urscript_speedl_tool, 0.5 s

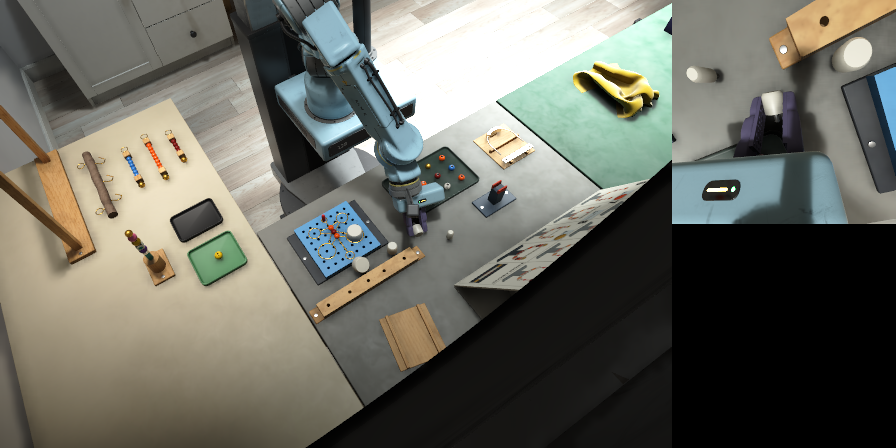R 104 885 521, 16 82 -54, -95 -1 -30, 20. Camera 900, -6 85 52, 100 7 0

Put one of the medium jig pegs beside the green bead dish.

speedl(in_tool([0.001, 0.001, 0.001, 0.00, 0.00, 0.00]), a=5)
rq_move(130)
